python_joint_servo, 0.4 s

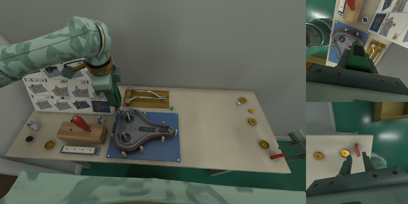R joints 85 93 -119 106 -118 61 -103, 282 -516 67, 0 0 -100, -97 -23 0, 32. L joints 77 42 -73 120 124 -126 38, 395 164 240, 0 0 -100, 99 15 0, 42. Torso joints 379. Base. Camera 123 4 616, 56 4 -83, 6 -100 0
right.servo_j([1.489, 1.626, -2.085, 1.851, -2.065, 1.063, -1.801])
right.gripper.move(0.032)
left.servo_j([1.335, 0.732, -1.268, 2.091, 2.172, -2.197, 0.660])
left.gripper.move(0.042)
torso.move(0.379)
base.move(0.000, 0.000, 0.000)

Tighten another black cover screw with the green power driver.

right.servo_j([1.489, 1.624, -2.086, 1.850, -2.065, 1.064, -1.800])
left.servo_j([1.309, 0.732, -1.267, 2.085, 2.139, -2.186, 0.644])
left.gripper.move(0.031)
